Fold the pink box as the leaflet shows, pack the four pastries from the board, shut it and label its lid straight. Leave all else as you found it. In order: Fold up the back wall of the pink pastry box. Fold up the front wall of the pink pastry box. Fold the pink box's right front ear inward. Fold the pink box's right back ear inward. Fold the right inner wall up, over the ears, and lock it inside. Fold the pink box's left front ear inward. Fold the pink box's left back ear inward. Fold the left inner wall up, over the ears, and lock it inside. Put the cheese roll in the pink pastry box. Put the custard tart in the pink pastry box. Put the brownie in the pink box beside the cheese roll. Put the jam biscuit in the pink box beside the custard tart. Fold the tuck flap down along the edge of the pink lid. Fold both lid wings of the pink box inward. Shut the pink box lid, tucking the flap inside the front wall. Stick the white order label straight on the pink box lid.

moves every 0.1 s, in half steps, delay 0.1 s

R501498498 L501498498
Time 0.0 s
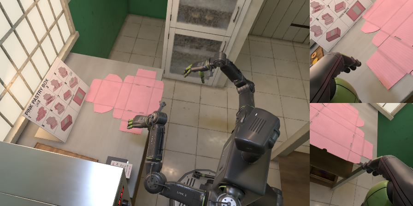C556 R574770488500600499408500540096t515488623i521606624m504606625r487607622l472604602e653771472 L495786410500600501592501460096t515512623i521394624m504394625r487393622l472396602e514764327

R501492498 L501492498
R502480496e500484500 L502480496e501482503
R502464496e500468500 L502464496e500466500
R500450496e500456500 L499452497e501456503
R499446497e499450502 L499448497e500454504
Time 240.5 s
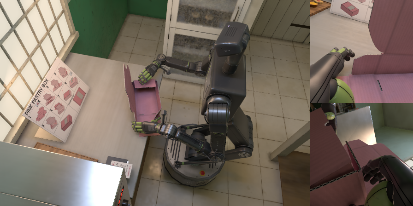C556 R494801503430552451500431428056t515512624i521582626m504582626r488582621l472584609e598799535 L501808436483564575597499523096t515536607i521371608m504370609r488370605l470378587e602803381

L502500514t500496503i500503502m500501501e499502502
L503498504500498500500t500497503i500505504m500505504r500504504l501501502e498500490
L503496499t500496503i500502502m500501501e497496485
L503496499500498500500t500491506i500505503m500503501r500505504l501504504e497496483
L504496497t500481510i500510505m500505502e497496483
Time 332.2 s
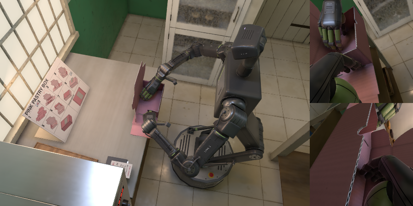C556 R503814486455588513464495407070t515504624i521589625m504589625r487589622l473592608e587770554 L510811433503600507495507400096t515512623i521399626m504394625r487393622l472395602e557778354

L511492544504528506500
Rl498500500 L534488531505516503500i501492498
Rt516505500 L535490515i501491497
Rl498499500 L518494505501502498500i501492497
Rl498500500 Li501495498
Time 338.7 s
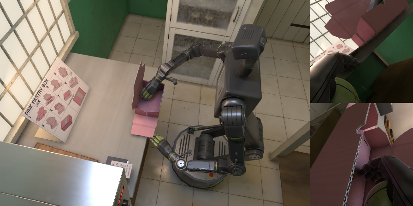C556 R503814486455588513463495407070t514504625i521589625m504589625r487589622l472591608e587770554 L519830408446569548539571442096t515512623i521394624m504394625r487394622l472396602e623795358

L496440507498502504500t500499500i500505501r500504500l500503502e498482465
L494452508498504504500t500492502i500508502m500502500e493486474
L494462508498506504500t500483504i500513502m500504501r500505500l500503502
L491464509497506505500t500474504i500515502m500507501
L488462514496508507500i500512501r500505500l500504502
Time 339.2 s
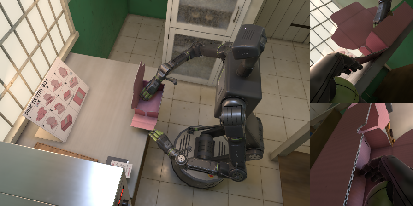C556 R503814486455588513463495407069t514505624i521589625m504589625r487589622l472591608e587770554 L517817410446568549534571438074t515495627i521409627m505402626r488400622l472400605e621791351

L483458520495512509500t500483501i500510500m499504500
L476452526496514512500t500494499i500504499m499502499r500505500l500504502
Rt511502501 L470450532496516512500t501492498i500505499m500503499
L468450537495518513500t500498498i500502499m500502499r500505500l500504502
L462454544496520516500t501492496i500506499m500506499
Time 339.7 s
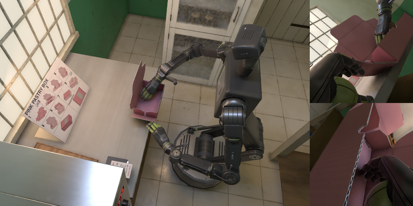C556 R503814486455588513463495407069t514505625i521589625m504589625r487589622l472591608e587770554 L511804418445564554517571432048t516477626i521420626m504409626r488406622l472405607e608791347

Rt511501500 L459458553498522517500t501491496m500509499
L458462561498524517500t500500498i500499500m500505500r500502500l500502501e418510521
L462470566498522517500t499513501i500494500r500505500l500504501e423510528
L476480573501516516500t498521502i500492500r500505500l500503501e443514538
L491490580499508515500t499514500i500495499m500501500r500506500l500503500
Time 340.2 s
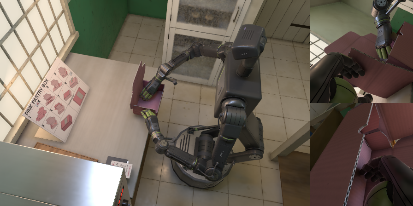C556 R503814486455588513463495407070t514504624i521589625m504589625r487589622l472591608e587770554 L501795435447556563492571430050t515483625i521419626m504416625r488412622l472410609e588794354

L496502579494502512500t500507500i501496500m500501500l500502500
L497510572488498514500i501496500l500502500
L491518563479496514500l500502500
L485518546476494512500i501496500
L489510521485496508500i501498500
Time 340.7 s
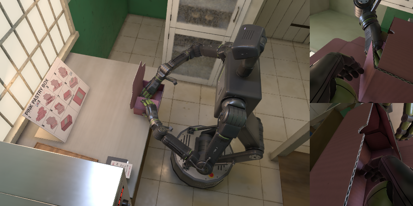C556 R503814486455588513463495407069t514505624i521589625m504589625r487589622l472591608e587770554 L498798452439557555485559421059t515490625i521415625m504417625r488416622l473414609e580795361

Li501500500
Lt500498500r500505500l500505500
Lt500492499i500505500m500502499
L501502503495500502500t501485498i500509500m500504499
Rt511500501 L498504504485502503500t502476496i500514499m500506499
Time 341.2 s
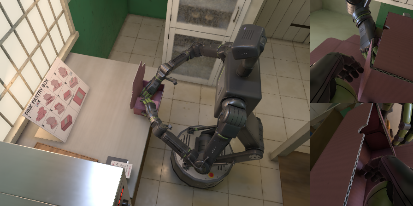C556 R503814486455588513463495407069t514505624i521589625m504589625r487589622l472591608e587770554 L498799452438558552484556419055t514487624i521416625m504419624r488421622l473419609e579795361

L496504504475504505500t502477496i500513499
L495506506470504507500i500512499m500507500r500505500l500505500
Rt510500500i500501500 L495506509469504509500t501487498i500507499m500506500r500507500l500507500
Rt504504500i500498500m500499500 L496508507469504509500t500494500i500503500m500503501
Rt502511500i500494500m500497499 L499510506471502508500t500498500i500501500r500502500l500501500
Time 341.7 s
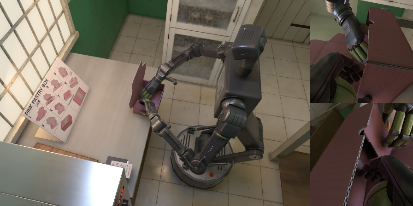C556 R503814486455588513463495407072t513502624i521589625m504589625r487589622l472591608e587770554 L496802452435566537479532408035t515477623i521426624m504427624r488427622l473425609e572791360

Rt502518500i500491500m500496499 L499514502475500510500t500501500i500499500m500498500r500497500l500497500
Rt503515500i501493500 L499516502477500511500t500504501i501500501m500499500r499500500l500499500
Rt504510500i501496500m500500501 L500518500478500512500i501501501r500499500l500499500
Rt505502500i501499500m500502500 L499518497479500510500t500500501i501500501r500504500l500504500
Rt504499500i501500500m500502500 L500518496479498510500t501493499i500503500m500501500
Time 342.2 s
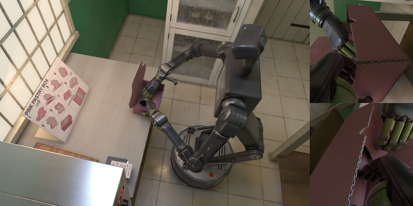C556 R504815486455589512463494407059t511512624i520586625m504586625r487589622l472591608e587771554 L496805452428565524477509403040t515480624i521424626m504426625r487427622l473424609e570791362

Rt504497500i501501500m500502500 L500514496482498509500t501492499i500504499m500502500r500504500l500504500
Rt504496501 L500508496488500505500t500493499i500505499m500502500l500503500
Rt504496501i501502501 L498502495m500502500r500502500
Rt504495500i501503500m500501500 L498498495t500496499i500505500m500502500r500502500l500502500
Rt504495500 L498494495t500495499i500506500m500503500
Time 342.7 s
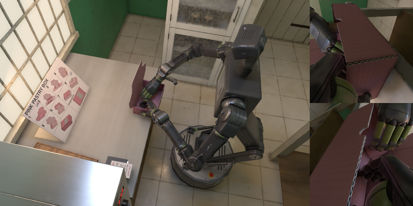C556 R503814486455589512463493407061t511511624i520585626m504588625r487589622l472591608e587771554 L495807451425564517477500403028t515471623i520426625m504429625r488431622l473429609e569792363

L498492495t500494499i500507499r500502500l500502500
Rt504495501 L497492492t500494499i500508499m500503500
L497492487t500493498i500510498m500503499r500502500l500502500
L498492486t500494498i500510498m500504499r500502500l500502500
L498494490t501493498i500510498m500504499r500503500l499503500
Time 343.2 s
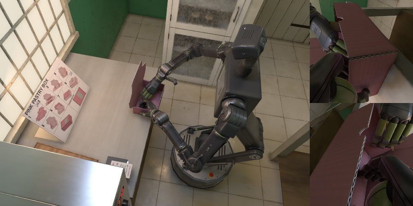C556 R503815486455589512463494407062t510511624i521587625m504589625r487589622l472591608e587771554 L495806449425564518477500403017t516463621i521429625m504432625r488434622l473432609e569791361

L498494495
Rt505494500 Lt501494499i500511498m500504499
L497494496t500493498i500512498m500505499l500501500
Lt500492497i500513497m500506499r500501500l500501500
Lt500490496i499514496m500506498r500502500l500502500
Lt500489496i499515496m500507498
L498498495t500488495i499515496
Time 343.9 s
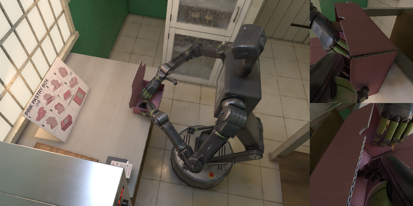C556 R503815486455589512463494407062t511511624i521587625m504589625r487589622l472591608e587771554 L495806449425564518477500403014t516460621i521430625m504434625r487437622l472436609e569790361

Lt501487495i500516496r500504499
Lt501486494m500507498
Lt501485494i500517496m500508498
Lt501484493i499518495
L498498495504498500500t501483492m501508497r500502499
L498498495514498498500t501481492i499518495
L497498492522500496500t502479490i499520494m501510496r501504499l500502500
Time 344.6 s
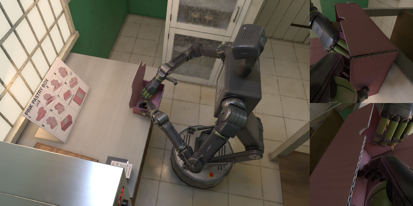C556 R503815486455589512463494407062t511511624i521587625m504589625r487589622l472591608e587771554 L495806449426564519477503403013t516460622i521431626m504434625r487438622l472436609e570790360

L497498492526500493500
L497498492528498494500t503478489i499520494m500511496r501506498
L497498492528498494500t503477489m500512496r501507497e518502487
L497496492525498495500t504476488r501509497
L496496494
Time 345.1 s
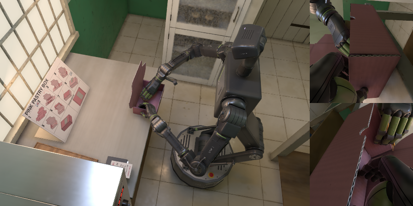C556 R503815486455589512463494407062t511511624i521587625m504589625r487589622l472591608e587771554 L495806448430562535477527406012t514460621i521433626m505433626r488434623l472438609e574790356

Lt506474487i499519493m500514494r500510496
L497494496504498500500
Lt507472485i500520493r501511496
hold
hold
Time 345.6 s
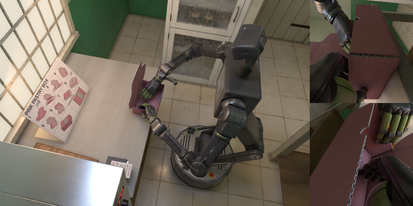C556 R503815486455589512463494407068t510506624i521590625m504589625r487589622l472591608e587771554 L495806448430561537478530407011t514460621i522434625m504433626r488434623l472438609e574790355

L503494508492498503500t505481491i499513496m500510496r500507498
L504494518479498505500t501495498i499503499m500502499r500502500
L505498521474500507500t499501500i499498500m500498500r500498500l500498500
L505504516472500506500l500499500
L504508513473500504500t499500499i500496500m500495500r500495500l500497500
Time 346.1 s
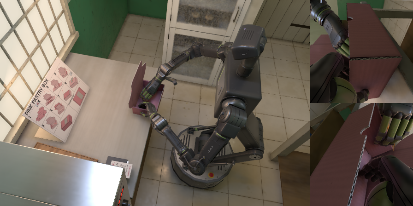C556 R503815486455589512463494407069t510504624i520588625m504589625r487589622l472591608e587771554 L495806450427564524478511403018t513465623i521431626m504433626r488433623l472437609e571791360

L503510508478500504500m500498500r500496500l500497500
L502510505485500503500t501497499
Lt503504502m500505500r500504499l500498500
L502502501497502501500t504492499i500507499m500504499r500506499
L501502498t505476491i499515496m500507497
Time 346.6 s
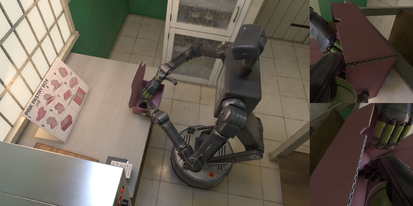C556 R503815486455589512463494407069t510505624i520589625m504589625r487589622l472591608e587771554 L495808450425564517477499403023t514469624i521429625m504434625r488434622l472433609e569791362

L498500490t505463482i499521494m500509496
L499498488t505467483m500507497
L499496488503500499500t505468484i500521493m500509496r500501500l500502500
L500496491508498497500t504470485m500511496
L499494493515498497500t504471485
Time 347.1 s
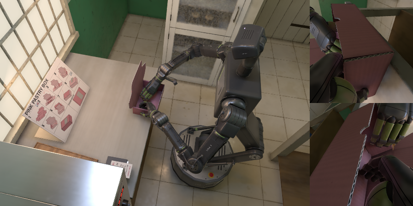C556 R503815486455589512463494407069t510505624i521589625m504589625r487589622l472591608e587771554 L495808448426564519477502403012t514461622i521432625m504434624r488436622l473435609e570790360

L498492495522500496500t504471485i499522493m500513496r500506498l500502500
L500490496527500496500
L501486498528498494500i499514495m501511496r500508497l500503500
L499486497528498494500t504473486m501511496e514500489
L500486496527498496500i499511496l501503499
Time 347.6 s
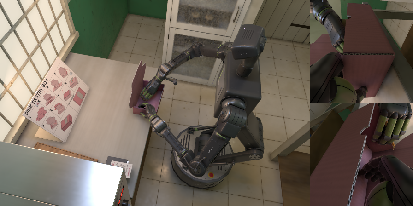C556 R503814486455589511463493407069t511505624i520589625m504589625r487589622l472591608e588770554 L495807448430563533478525406004t513458621i521441623m505438624r488434622l471435609e573789356

L500488496517498497500l503504499
hold
L501490498
L501490498r501512496l503502499
hold
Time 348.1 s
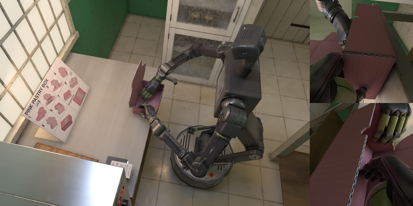C556 R503814486455588510463492407069t511506624i520590625m504589625r487589622l472591608e588770554 L494806448430561537478531408004t512459621i521442623m505437625r488433623l472435609e573789355

hold
L500498500491500504500t505475487i499507497m500509496r500508497l503501500
L498506504478500507500t504482492i499503499m500507497r500507497
L500512504476498508500t503487495i499502500r500508497l503500500
L503518504479498505500t501490497i500501500r500508497
L503522504487500503500t500493498m500506498r500506498
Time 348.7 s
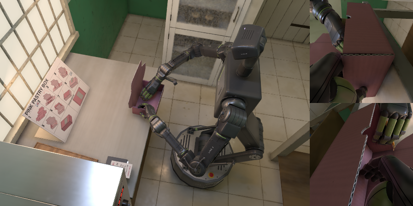C556 R503815486455589512463494407069t510506624i521590625m504589625r487589622l472591608e587771554 L494808448427562528477516404005t513459622i521440624m505438625r488435621l472437609e571790357

L504528502494500499500t501494498i500500499m500505498l502498500
L504532502t502494498i500499500m500503499r500503499
L503534499t503494498i500498501l500499500
L503536499t506493498i500502500m500501500r500500501l498499500
L503536499t506494498
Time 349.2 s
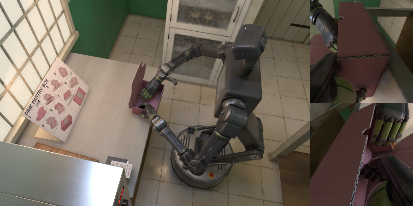C556 R503815486455588512463494407068t510506624i520590625m504589625r487589622l472591608e587771554 L494810448427563526478514403007t510460622i521438625m504439624r488437621l474434609e571790358

Li500502499
Lt505493498i500502499m500502499r500501500
Lr500502499
Li500501500
hold
Lr500501500
R503506504 Lt504490497i500502499
R501490498499506497500 L501524498t505482493i500507498m500505499r500502499l501501500
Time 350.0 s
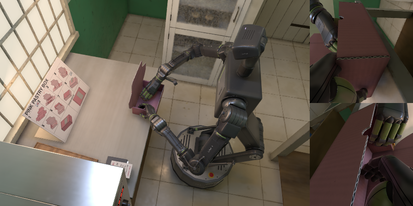C556 R504815486455588512463494407068t510506624i520590625m504589625r487589622l472591608e587771554 L494810448428565525478514403006t512461622i521441624m504439624r488436621l472433609e571790358

R500468496499510497500 L501516498t506478491i500509497m500506498r500503499
R503442499500508500500t502499500i500500501m500501500 L501508498
R511424510i500501500 L503502499t506478490i499509496m500506497l500501500
R517422524 L502502501m500507497
R520430535 L496502498t505478490i499510496
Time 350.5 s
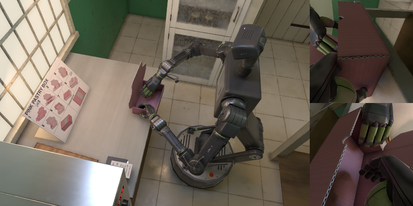C556 R505802487457589514458494409069t515505624i521589625m504589625r487589622l472592608e587766557 L494810448428565525478512403004t513460622i521441624m504439625r487437621l473434609e571790358

R526448551 L471502494501498503500
R528466559 L445504490
R519482539 L429504489501498503500
R512494517498502499500t500501500i500498500m500498500r500499500l500498501 L428504488501498503500
R530492533497512492500 L429504486501496503500e465490525
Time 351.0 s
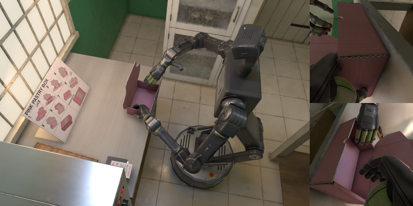C556 R511792499457589514458494409070t515505624i521590625m504589625r487589622l472592608e595759566 L481810447427564524479513403004t513460622i521441624m504439625r487437621l473434609e562786361

R555486564496520487500t500502500m500500501r500497500l500497501 L429504486e468492528
R568484577495524484500t500507500i500496500m500499500 L430504487500498504500
R569484580495526484500t500504500m500496500r500497500l500497500 L432504488500498504500
R568484579495526484500t500509500i500494500m500497499 L430504487501498503500
R562484572495522484500t500499500i500499500m500497500l500499500 L434506489499498502500
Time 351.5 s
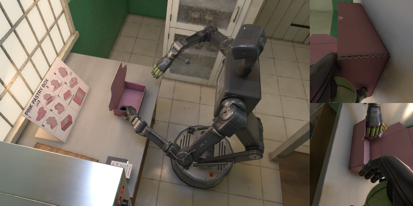C556 R527789517471594517440496420060t515510624i521585625m504586625r487586622l473587609e615748576 L462810443427564522482513402004t513460622i521441624m504439625r487437621l473434609e551782369

R539490542496514489500m500499500 L457504492496498504500
R513494513 L485502499493500505500t504481492i499508497m500506498l500501500
L496502500493502505500t503485494i499506498m500505498
L497502501493504505500t502490497i500504499m500503499r500501500
L499502502491504504500t501497499i500502500m500501500l500499500
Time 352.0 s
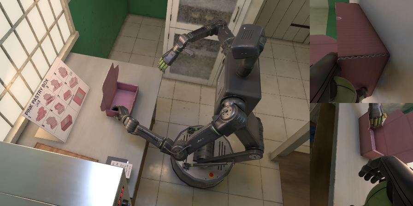C556 R534787525479596517433498426060t515509624i521584625m504584625r487585622l473587609e621743578 L453809442426565518482507402005t513460623i520441624m504439625r487437621l473435609e547779373

L499500502492502503500t500501500i501500500m500499500r500498500l500498500
L498494504493502501500t500503500i500498500m500497500r500496500l500496500
L498486504493502501500t499499499i500501499m500500499r500499500l500499500
L500470504496500498500t500501500i500499500m500498500r500498500l500498500
L503460504499498493500t500508500i500494500m500494500r500495500l500495500
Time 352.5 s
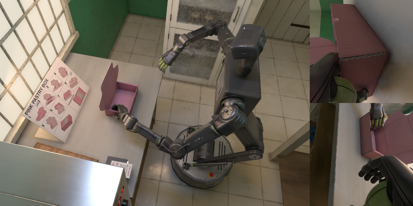C556 R534787525479596517433499426060t515509624i521584625m504584625r487585622l473587609e621743578 L452808444426566515480500402009t513462623i521439624m504438624r487435621l473432609e544776374

L503454504498498490500t501515501i500488501m500492501r500494500l500494500
L501454503498496490500t502511501i500492501m500496501r500497500l500498500
L502454501498494490500t502510501i500493501m500494501r500495500l500496500
L508456497499494488500t501507501m500495500r500495500l500495500
L526462484503486486500i500496500m500494500r500495500
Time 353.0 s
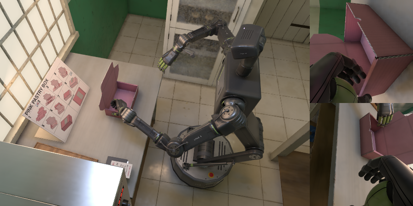C556 R534787525479596517433499426060t515509624i521584625m504584625r487585622l473587609e621743578 L453796445432572512483500401034t515477624i521427626m504429626r487428621l473426609e540770374

L544470471505476482500t500505500i500497500m500496500r500496500l500496500
R502498496 L554476465505470482500
L556482461506468483500t500503500i500497500m500497500r500497500l500497500
L557486459507468481500
L557486459507468481500t500503500i500497500m500497500r500497500l500498500
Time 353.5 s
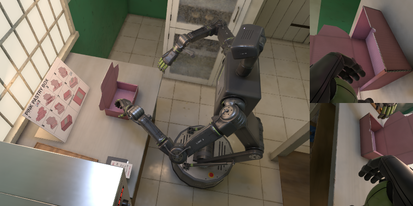C556 R534787525479596517433499426060t515509624i521584625m504584625r487585622l473587609e621743578 L466790436443582500508506401046t515483624i521423626m504423626r487422621l473420609e546772362

L558484460507466481500r500498500
L558484460505466480500t500503500i500498500m500498500r500498500l500498500
L557486457505468480500
L557486457507468481500t500502500i500498500m500498500r500498500l500497500
L557484459507468481500
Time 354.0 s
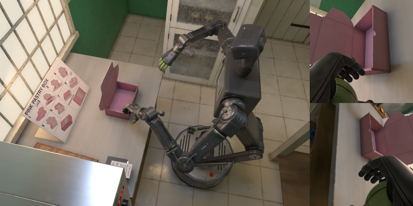C556 R534787525479596517433499426060t515509624i521584625m504584625r487585622l473587609e621743578 L483787424460591490539508408052t514487625i521420626m504420626r487419621l473417609e554773352

L557484459505468480500t501502500i500497500m500498500r500497500l500497500
L557486459505468480500
L557486459505468482500t500503500i500497500m500497500r500497500l500498500
L557486457505468482500
L552486459506470483500
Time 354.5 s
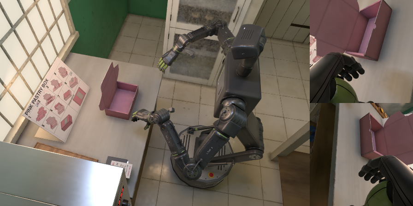C556 R534787525479596517433499426060t515509624i521584625m504584625r487585622l473587609e621743578 L499783413480597487566504425058t515490625i521416626m504416626r487416621l473413609e561772344

L532490476504482488500
L513496493
hold
L500498500500500500500
Le501508507
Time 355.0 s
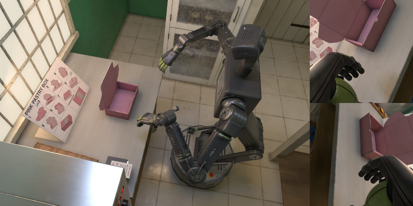C556 R534787525479596517433499426060t515509624i521584625m504584625r487585622l473587609e621743578 L505782409488598487574500433060t515491624i521416626m504415626r487415621l473413609e562771342

Le503528526
Le505548543
Le506554555
Le505552561
L502498501e503548564
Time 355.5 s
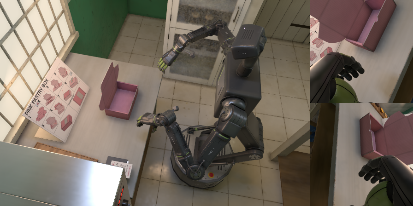C556 R534787525479596517433499426060t515509624i521584625m504584625r487585622l473587609e621743578 L505782409488599488574501433060t515491624i521416626m504415626r487415621l473413609e564783353

Le504544567
Le503538569
Le503532569
hold
Le499506515
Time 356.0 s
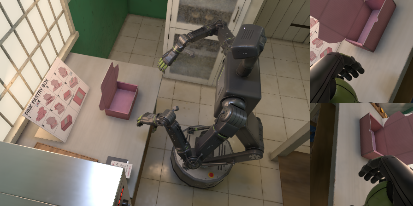C556 R534787525479596517433499426060t515509624i521584625m504584625r487585622l473587609e621743578 L505782409488599488574501433060t515491624i521416626m504415626r487415621l473413609e565792369

hold
hold
hold
R501496498
R501488498e500486500 L503488499e500490500
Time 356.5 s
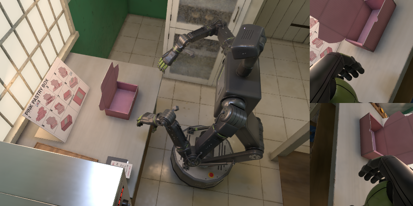C556 R534787525479596517433499426060t515509624i521584625m504584625r487585622l473587609e621743578 L505782409488598487575500433060t515491624i521416626m504415626r487415621l473413609e565792370

R503470499e500468500 L503472499e500472500
R503454499e500458500 L501456498e497460501
R501450498e500458500 L501450498e495456502
R501452498e498460499 L501452498e496456500
R502460496e500460500 L503460499e503460499
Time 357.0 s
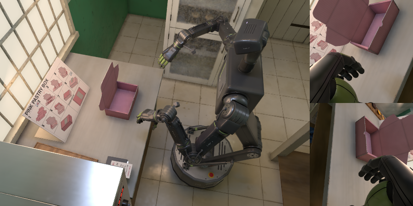C556 R533776525479596517433499426060t515509624i521584625m504584625r487585622l473587609e621733578 L504771409488598487575501433060t515491624i521416626m504415626r487415621l473413609e564782370

R504476497e500468500 L504476497e510470498
hold
hold
hold
hold
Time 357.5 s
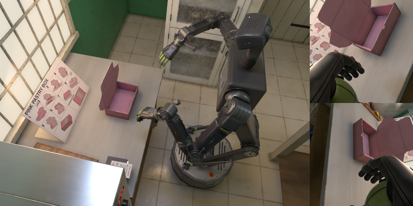C556 R534774525479596517433499426060t515509624i521584625m504584625r487585622l473587609e621729578 L505768409488598487575500433060t515491624i521416626m504415626r487415621l473413609e565778370

hold
B500501498
B502504491
B505508480
B507512468
B509516458
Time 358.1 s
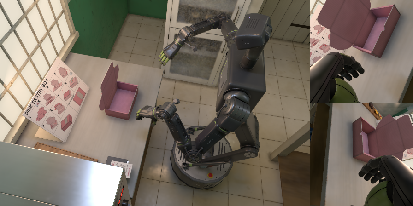C556 R536774527480596518430498429060t515509624i521584625m504584625r487585622l473587609e626729575 L502768412487598488572501430060t515491624i521416626m504415626r487415621l473413609e559778371

B512520448
B514523440
B516525434
B517526429
B518528425
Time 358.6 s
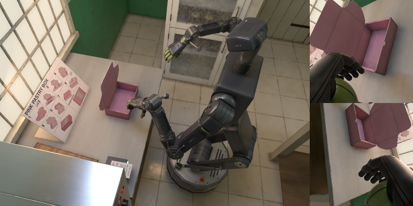C556 R545773535484596522416499446060t515509624i521584625m504584625r487585622l473587609e646729561 L487768430485598491555500416060t515491624i521416626m504415626r487415621l473413609e532778378

B518529423
B519529423
B518528425
B517526428
B516525433
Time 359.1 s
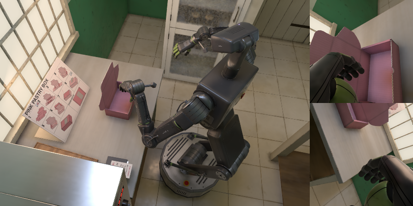C556 R560774542491596526404499472060t515509624i521584625m504584625r487585622l473587609e664729538 L474768458483598495528500404060t515491624i521416626m504415626r487415621l473413609e503778396

B515523439
B513520447
B510517456
B507513465
B505509476
